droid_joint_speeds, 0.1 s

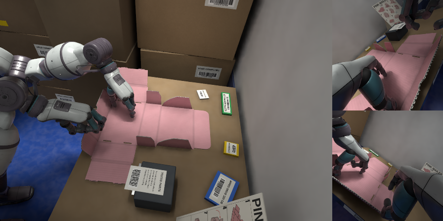R joints 47 17 -29 128 -8 -96 39, 659 -96 840, 21 -3 -98, 96 -16 21, 16, tips 24 32 134, 26 83 135, 9 54 93. L joints 58 15 -20 97 38 -83 -18, 767 69 762, -1 -1 -100, -71 71 0, 52, tips 22 -8 153, 21 -108 155, 8 -54 93. Torso joints 399. Base. Camera 808 -544 1415, 16 66 -74, 98 -18 5

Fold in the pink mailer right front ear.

[-0.39, -0.04, -0.33, 0.41, -0.79, -0.33, 0.34, 0.86, 0.000, 0.000, 0.000, 0.000, 0.000, 0.000, 0.000, 0.000, 0.000, 0.00, 0.00, 0.00, 0.00, 0.00, 0.00, 0.00, 0.53, 0.000, 0.000, 0.000, 0.000, 0.000, 0.000, 0.000, 0.000, 0.000, 0.002, 0.000, 0.000, 0.00]
